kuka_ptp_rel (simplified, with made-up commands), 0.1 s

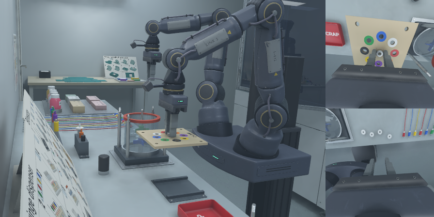R joints 51 -14 34 105 -12 81 -15, 307 -338 281, 0 0 -100, -1 -100 0, 30. L joints -37 22 -32 103 -10 60 12, 429 180 169, 0 0 -100, 0 -100 0, 22. Torso joints 525. Base. Camera 838 1057 432, -39 -90 -19, -92 39 5

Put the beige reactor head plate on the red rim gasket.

R: GRIP(30.0)
L: PTP_REL {A1 -1.62, A2 0.35, A3 0.80, A4 -2.87, A5 0.30, A6 3.19, A7 1.84}
L: GRIP(0.2)
